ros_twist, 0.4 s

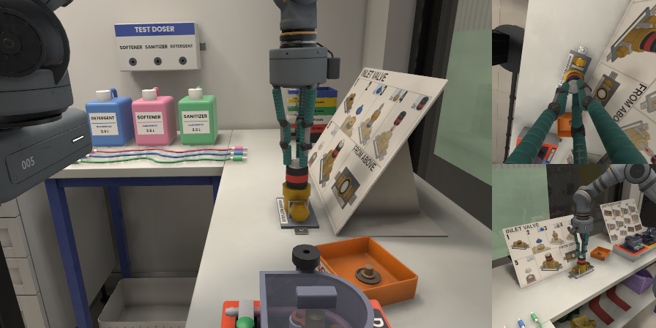R 536 180 117, 1 -1 -100, 43 90 0, 21. Camera 464 -437 311, -4 95 -32, 100 3 -2

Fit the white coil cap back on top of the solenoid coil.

twist: {linear: {x: 0.000, y: 0.000, z: -0.024}, angular: {x: 0.00, y: 0.00, z: 0.00}}
gripper: {position: 0.000}
